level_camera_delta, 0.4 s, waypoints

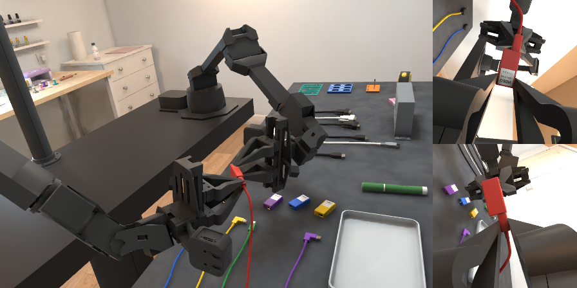R -3 291 454, 79 9 61, 11 -99 0, 10. L 1 296 520, -80 -9 -59, 10 -99 2, 21. Camera 1225, -6 42 90, 99 13 0

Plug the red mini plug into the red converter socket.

R498502499500500501520 L500500500500500500495
